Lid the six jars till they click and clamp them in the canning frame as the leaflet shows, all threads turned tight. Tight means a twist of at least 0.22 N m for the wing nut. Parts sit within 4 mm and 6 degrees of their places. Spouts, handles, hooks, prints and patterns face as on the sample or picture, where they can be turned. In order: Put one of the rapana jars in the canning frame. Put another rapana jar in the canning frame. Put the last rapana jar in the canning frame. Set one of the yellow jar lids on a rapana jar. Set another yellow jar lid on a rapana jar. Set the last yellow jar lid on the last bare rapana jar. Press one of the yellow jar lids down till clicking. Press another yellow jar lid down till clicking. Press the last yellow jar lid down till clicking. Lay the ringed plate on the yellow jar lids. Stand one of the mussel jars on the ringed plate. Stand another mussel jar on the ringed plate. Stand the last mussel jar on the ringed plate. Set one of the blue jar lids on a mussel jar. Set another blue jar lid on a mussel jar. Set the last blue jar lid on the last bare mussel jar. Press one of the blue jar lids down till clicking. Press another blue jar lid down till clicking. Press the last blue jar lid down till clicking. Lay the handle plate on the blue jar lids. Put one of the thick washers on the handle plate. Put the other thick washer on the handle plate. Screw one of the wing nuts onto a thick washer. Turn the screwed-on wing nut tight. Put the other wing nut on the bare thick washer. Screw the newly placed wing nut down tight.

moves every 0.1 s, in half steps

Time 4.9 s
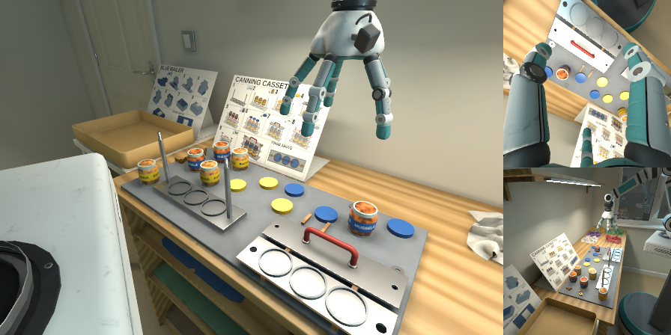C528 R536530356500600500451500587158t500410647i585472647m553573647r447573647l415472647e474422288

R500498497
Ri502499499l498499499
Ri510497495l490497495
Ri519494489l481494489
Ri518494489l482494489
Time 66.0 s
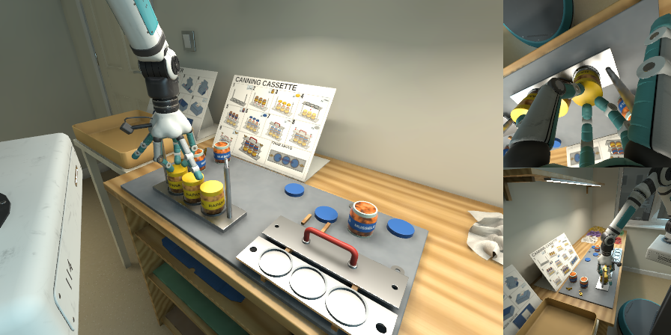C528 R449579404500600500548500587026t500479646i613463629m512517646r488517646l392465633e440437340

Rl495499496
R503534497t500504499i499500501m498497499r502497499l497499497
Rt500510495i496501503m495492496r506492496l500500499
R501534496t500517491i493502506m491487493r509487493l503501503
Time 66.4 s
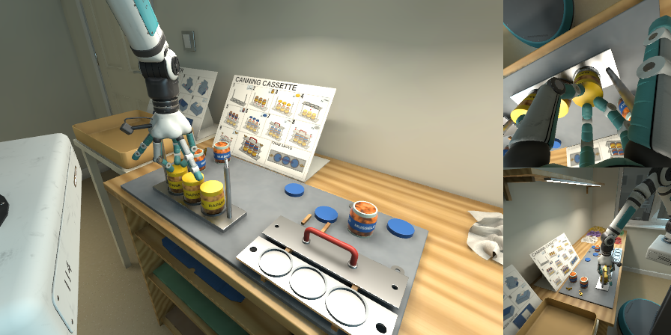C528 R448580403500600499548501588018t500482643i610464632m510514643r491513643l393465634e440438341

R501530498t500518490m491488492r509488492
R504514501t500501499i498501502m501501500r499502500l499499499
R502494491t500469509i503499497m516525508r484526508l496498496
R502482491t500458510i506498495m523534509r478534509l495498495
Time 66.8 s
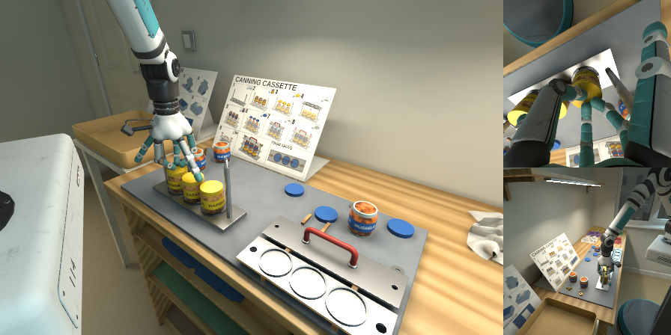C528 R449580404500600500548500588025t500479643i608465633m512517643r487516643l392465634e440438341

R504474493t500454507i506498495m522532507r474538506l494498495
R509468487t500465500m519526501r482526501
R518458479500502500500t500487499m509513500r492512500
R535444462500504500500t500500499m504506499
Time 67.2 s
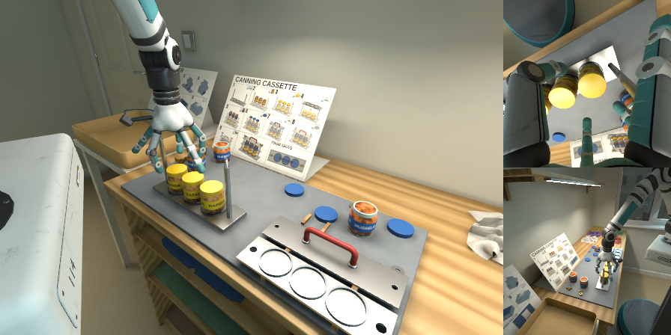C528 R452572401500600500549500587100t500440646i612463630m533546647r466546647l387463629e441433335

R551430446500504500500r500499500
R564428434500504500500m499499500r501499500
R571436426500504500500
R576450420498506499500
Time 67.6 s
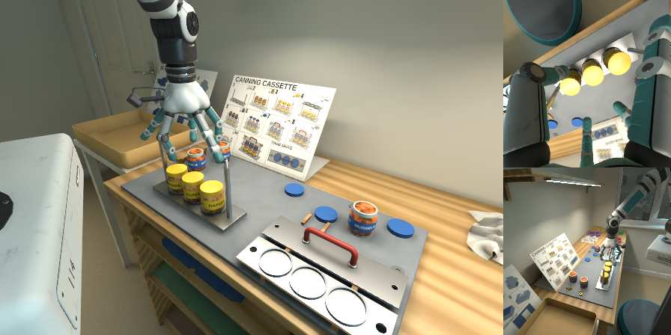C528 R466558386499600501552500585096t500444646i612464630m533545647r467546647l387463629e443424318

R580462418498506499500
R583472415498506499500
R584480414498506499500
R582496413498506499500
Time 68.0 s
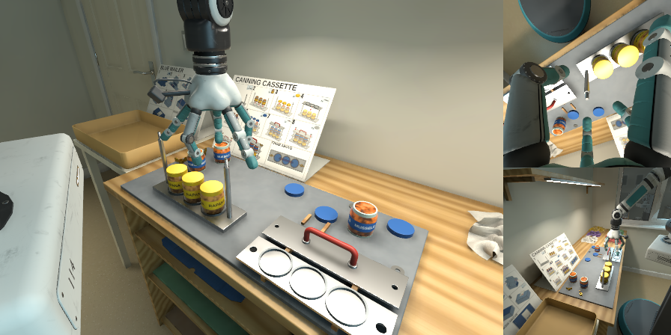C528 R484552368499600501556500583096t500444646i612464630m533545647r467545647l387463629e445420305

R581516414498506499500
R579542420
R575560425498504499500
R571568426498506499500
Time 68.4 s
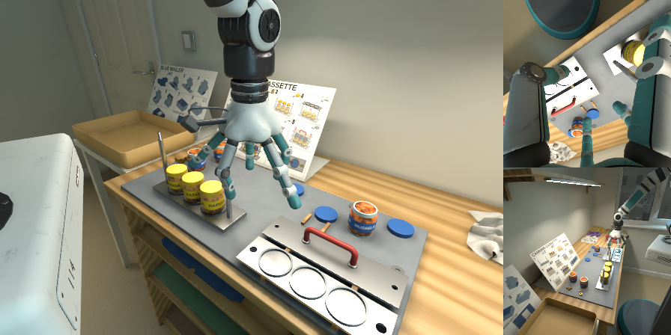C528 R501562352499600500559500581096t500444646i612464630m533545647r467545647l387463629e452421304

R571570426500506497500
R572570425500504497500
R571570426498504499500
R568566429498506499500
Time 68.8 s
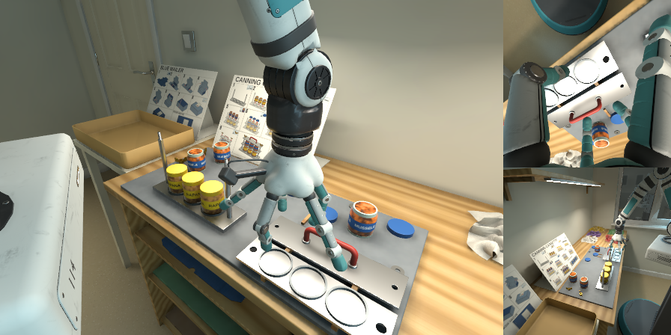C528 R516577336499600500562500578096t500444646i612464630m533545647r467545647l387463629e468427307

R563560435
R546546450500502497500
R530530465500502497500
R514514483
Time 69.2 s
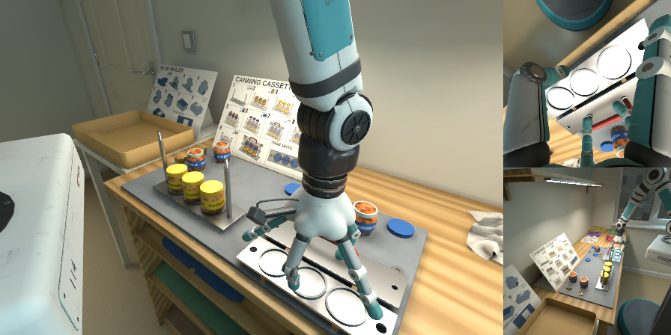C528 R525586327500600500564500577096t500444646i612464630m533545647r467545647l387463629e480433306

R504504495
R498500499500500500500
hold
R500500497
hold
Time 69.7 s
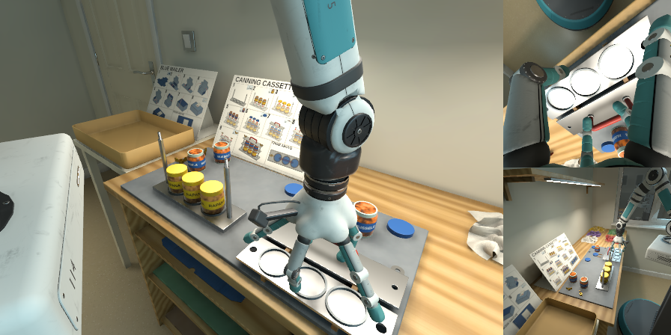C528 R525586327500600500564500577096t500444646i612464630m533545647r467545647l387463629e481434306

hold
R491514489
R483532480
R484538481
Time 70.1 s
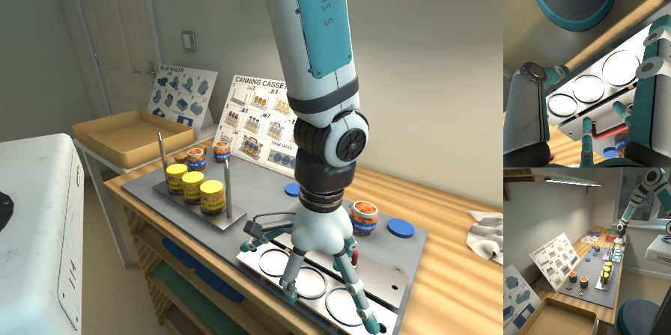C528 R523591324500600500564500577096t500444646i612464630m533545647r467545647l387463629e483435306

R489536485
R487522484
R483506480
R480498477
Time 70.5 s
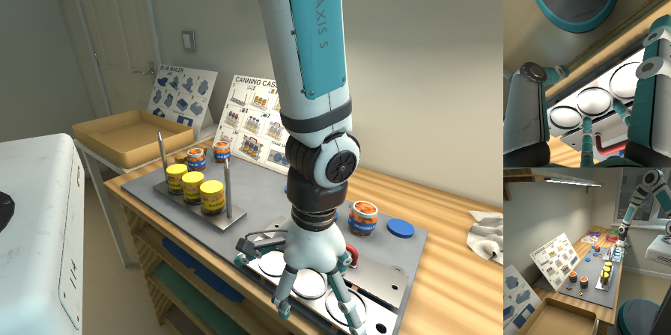C528 R520595321500600500564500577096t500444646i612464630m533545647r467546647l387463629e485438306

R481500476
R481500476
R484498481m500499500
R498490499
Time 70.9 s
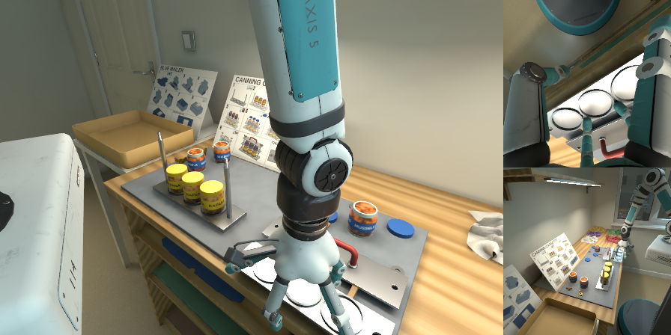C528 R517594317500600501564500577097t500444646i612464630m534546647r466546647l387463629e485436304

R515482516r501498500
R525484526
R524490528
R514496517r500500499
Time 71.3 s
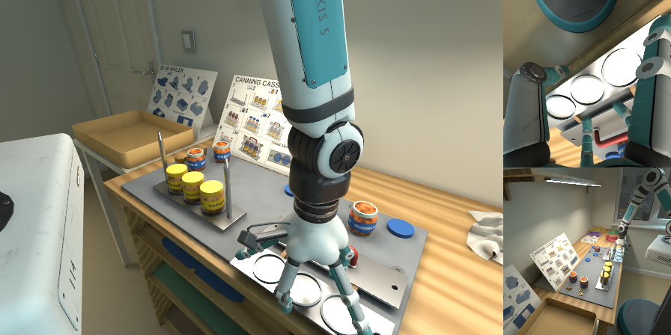C528 R522592323500600500564500577096t500444646i612464630m533545647r467545647l387463629e484436306

Rr500501500
Rr500501500
hold
R500500500
R502512501
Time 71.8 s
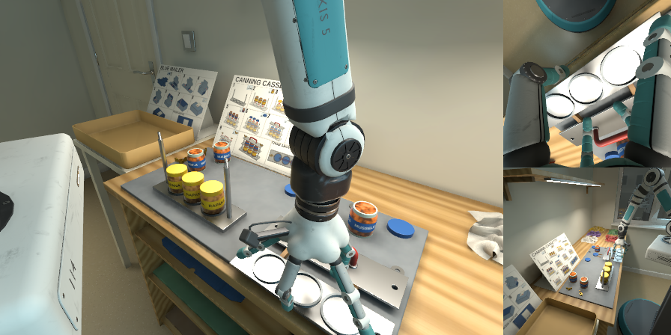C528 R522592323500600500564500577096t500444646i612464630m533545647r467546647l387463629e484436306

R502524501
R500528500
R498524499
hold
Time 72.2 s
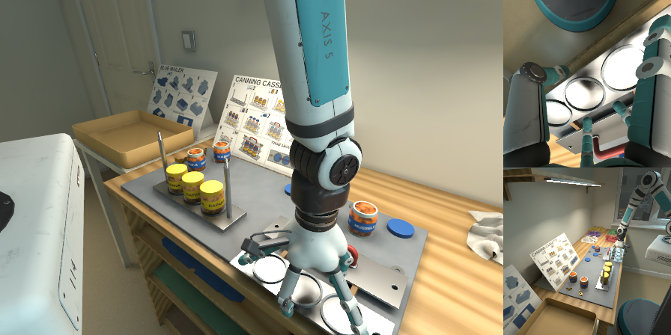C528 R523598324500600500564500577096t500444646i612464630m533545647r467546647l387463629e488440308

R498502499
hold
hold
Rt500510501i503499497m495493500r504494500l497499497
Rm495494500
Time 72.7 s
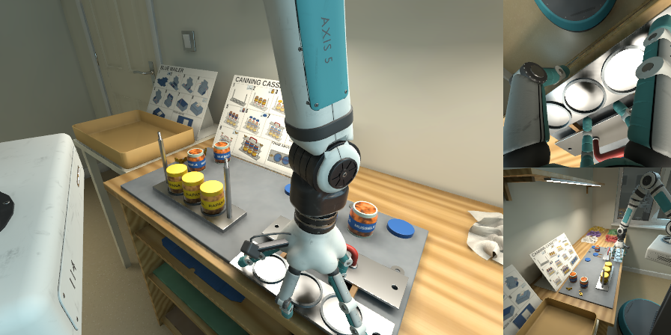C528 R523598324500600500564500577093t500446646i612463630m532544647r468545647l387463629e488441308

Rt500511500m495494500r504494500
Rt500512499i503499497m496494500r504494500l497499497
Rt500513498i503499497m496494499r504494500
Rt500514498i503499497m496493499r503494500l497499497
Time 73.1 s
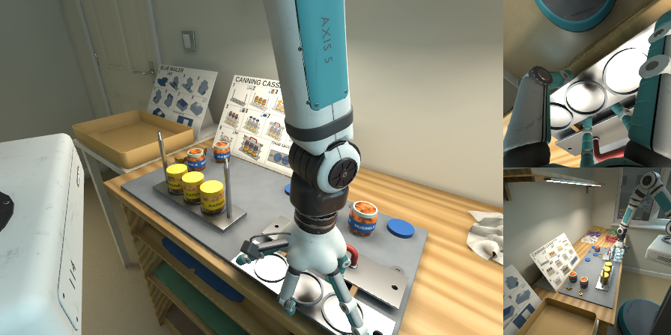C528 R522598324500600500564500577082t500453647i616462626m529541647r471541647l383462625e488441308

Rt500515497i503499497
Rt500516496
Rt500517495m498493499
Rt500518494r502493499l501501501
